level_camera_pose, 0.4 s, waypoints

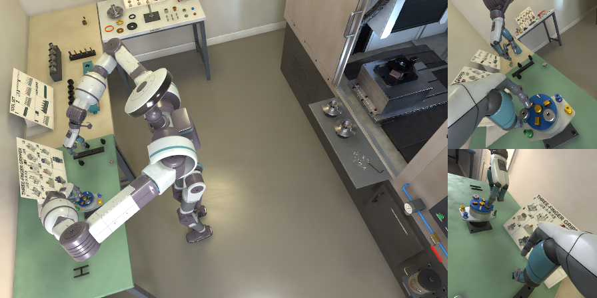R -947 1615 1039, 1 100 0, -64 1 -77, 19, tips 22 30 153, 22 86 155, 9 54 92. L -907 1648 741, -2 100 -1, 29 0 -96, 2, tips 4 -42 153, 41 -73 154, 9 -56 86. Base. Camera 1805, -4 84 53, 100 5 0
R263904510501600500436501423019t500500500i500500500m500500500 L273912435498600499529500404002t500500500i500500500m500500500 B500500500

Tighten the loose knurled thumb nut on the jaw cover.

L273912435498600499529500404014t518507500i483495500
